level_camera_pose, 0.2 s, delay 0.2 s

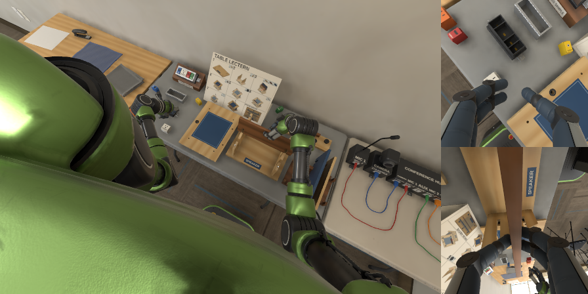R 225 776 424, -43 89 14, -46 -8 -89, 5, tips 0 -11 144, 12 11 146, -12 12 146. L -277 861 585, -6 93 35, 95 -5 29, 21, tips 0 20 145, 12 -18 147, -12 -18 147. Base. Camera 1765, 0 91 41, 100 0 0
R556694356457589514454492411005t500500500i500500500m500500500 L431715396494593535595495529021t500500500i500500500m500500500 B500500500

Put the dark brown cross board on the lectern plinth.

R556702356457589513454491412000t500528483i500474486m500476488
